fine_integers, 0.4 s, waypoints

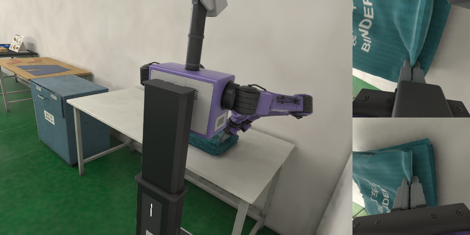R 511 -85 88, 5 50 -86, -8 -86 -50, 7. L 372 -70 88, 3 37 -93, -9 -93 -37, 7. Base. Camera -790 -483 696, 78 50 -38, 57 -82 9
51112,-8492,8791,-26136,1181,-439,701,37172,-6992,8825,-27614,1345,-108,684,0,0,0

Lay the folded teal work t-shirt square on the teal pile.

50906,-9318,8382,-26155,1176,-431,717,36889,-7892,8431,-27550,1308,-312,660,-1,0,1
